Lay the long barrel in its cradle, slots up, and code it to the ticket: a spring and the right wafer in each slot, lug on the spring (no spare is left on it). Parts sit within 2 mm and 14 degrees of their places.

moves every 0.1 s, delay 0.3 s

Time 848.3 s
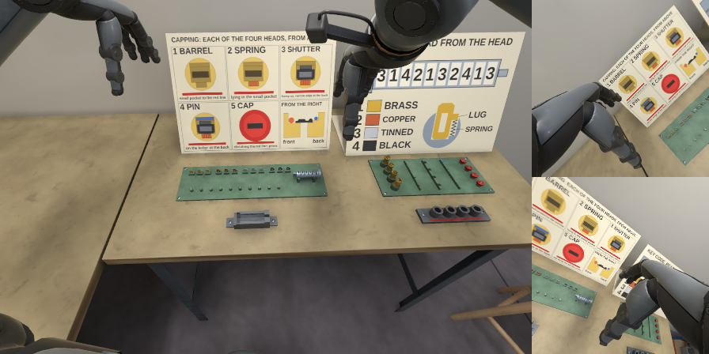C549 R534559340500600501515499599096t517487622i529606624m506607625r482607621e609536280 L442552360500600500484500401096t517513622i529394623m506393625r482393621e384557286 E509549

hold
B500500501
B500500505
B500500511
B501500518
B501500523
L499500500 B501500528
R499500500 B501500532
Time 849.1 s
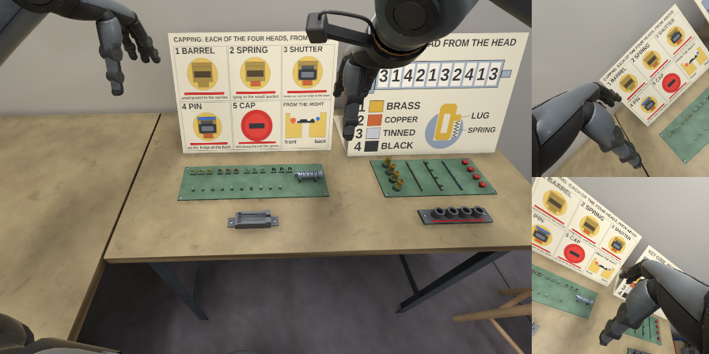C549 R534559340500600501515499599096t517487622i529606624m506607625r482607621e609536280 L442552360500600500484500401096t517513622i529394623m506393625r482393621e384557286 E509549

L499500499 B501500536
B501500541
B501500546
B502500551
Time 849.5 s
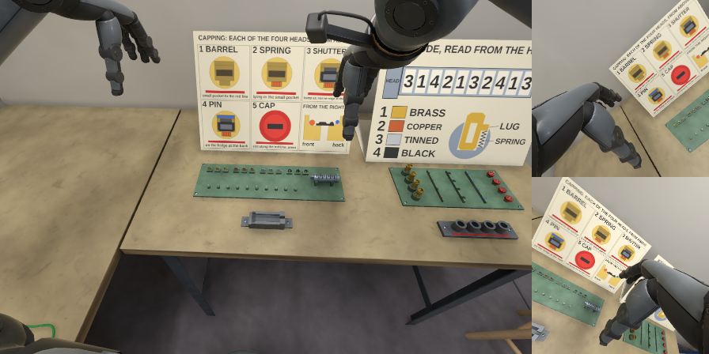C549 R534559340500600501515499599096t517487622i529606624m506607625r482607621e609536280 L442552360500600500484500401096t517513622i529394623m506393625r482393621e384557286 E509549

R499500500 B502500555
L499500500 B502500559
B502500563
B502500566
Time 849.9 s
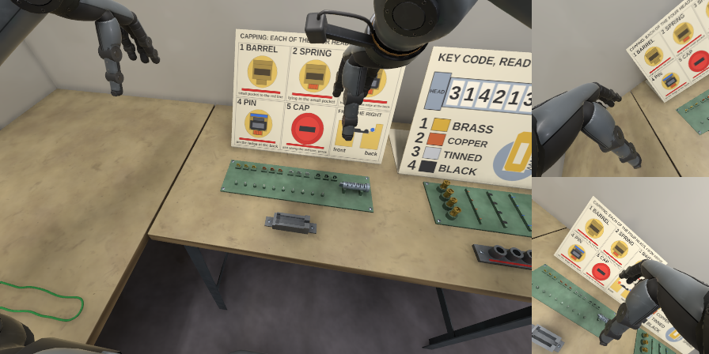C549 R534559340500600501515499599096t517487622i529606624m506607625r482607621e609536280 L442552360500600500484500401096t517513622i529394623m506393625r482393621e384557286 E509549

B502500570
B502500572
B502500576
B502500579
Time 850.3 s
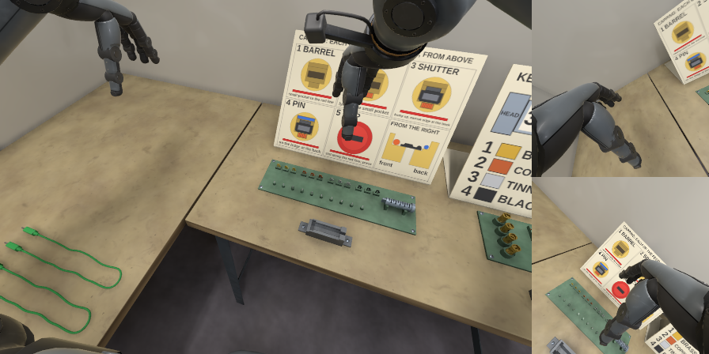C549 R533559340500600501515499599096t517487622i529606624m506607625r482607621e609536280 L442552360500600500484500401096t517513622i529394623m506393625r482393621e384557285 E509549

L499499499 B503500581
B503500582
R499500500 B503500584
B502500586
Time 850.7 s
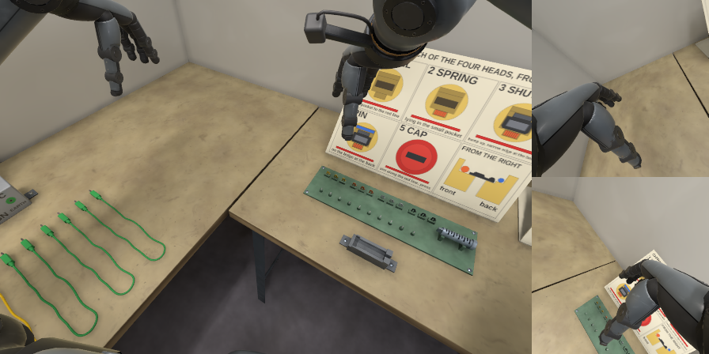C549 R533559340500600501515499599096t517487622i529606624m506607625r482607621e608536280 L442552360500600500484500401096t517513622i529394623m506393625r482393621e384557285 E509549

B502500586
R500499499 B503500587
B503500587
B503500588
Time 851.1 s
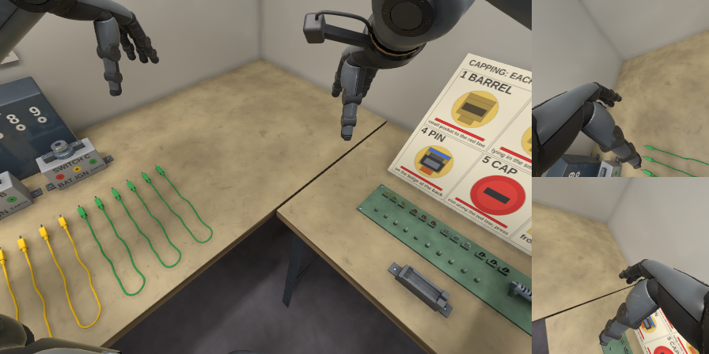C549 R533559340500600501515500599096t517487622i529606624m506607625r482607621e608536280 L442552360500600500484500401096t517513622i529394623m506393625r482393621e384557285 E509549

B503500587
B503500586
B502500585
B502500583
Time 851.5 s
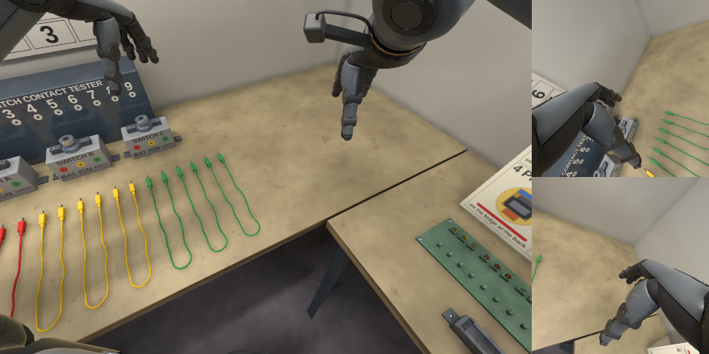C549 R533559340500600501515500599096t517487622i529606623m506607625r482607621e608536280 L442552360500600500484500401096t517513622i529394623m506393625r482393621e384557285 E509549

B503500581
B503500579
B503500577
B502500573
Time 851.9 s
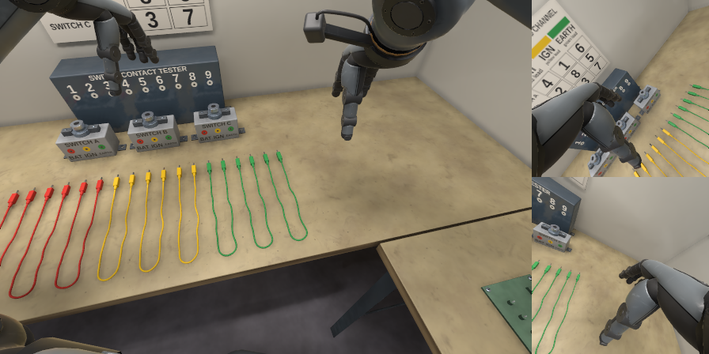C549 R533559340500600501515500599096t517487622i529606624m506607625r482607621e609536280 L442552360500600500484500401096t517513622i529394623m506393625r482393621e384557285 E509549

B502500570
B502500568
L501500500 B502500564
R501500500 B502500560
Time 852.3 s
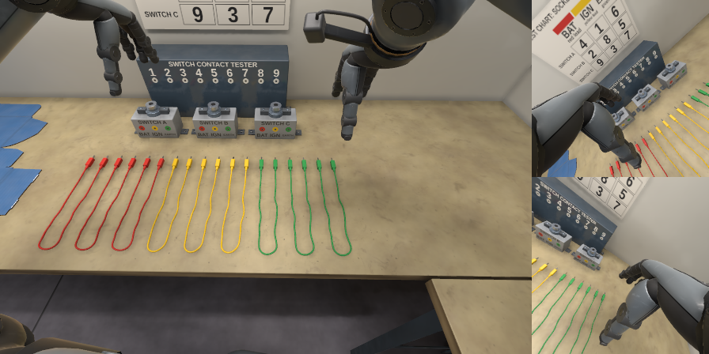C549 R533559340500600501515500599096t517487622i529606624m506607625r482607621e609536280 L442552360500600500484500401096t517513622i529394623m506393625r482393621e384557285 E509549

B502500555
B502500551
L501499499 B502500547
B502500542
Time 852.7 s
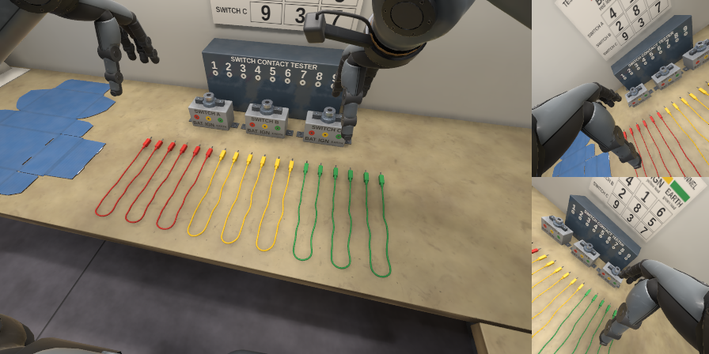C549 R533559340500600501515499599096t517487622i529606624m506607625r482607621e609536280 L442552360500600500484500401096t517513622i529394623m506393625r482393621e384557285 E509549

B501500537
B501500532
R501500499 L501500500 B501500527
L501500500 B501500522
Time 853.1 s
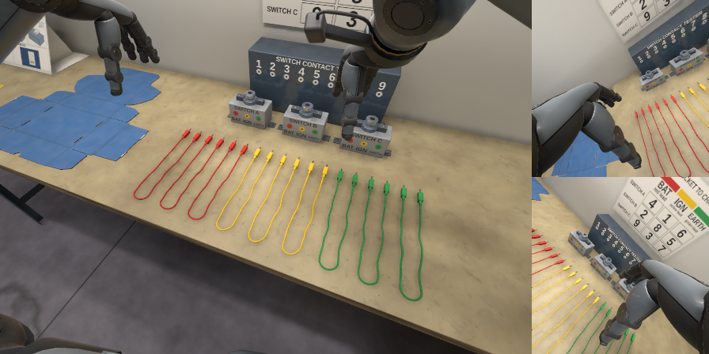C549 R533559340500600501515499599096t517487622i529606624m506607625r482607621e609536280 L442552360500600500484500401096t517513622i529394623m506393625r482393621e384557286 E509549

R501500500 B500500517
L501500500 B500500511
R501500499 B500500506
B500500501
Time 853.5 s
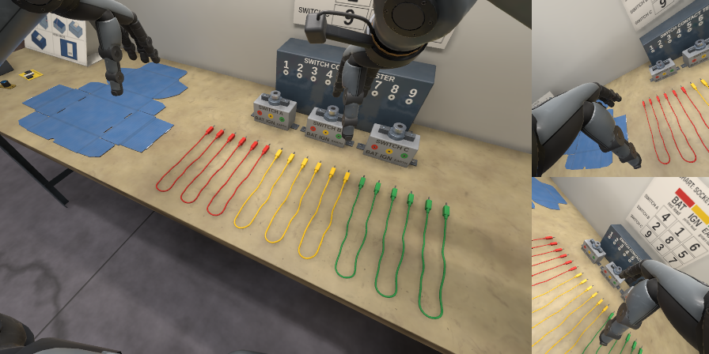C549 R534559340500600501515499599096t517487622i529606624m506607625r482607621e609536280 L442552360500600500484500401096t517513622i529394623m506393625r482393621e384557286 E509549

R501500500 B499500495
B497500488
B495500480
B494500474
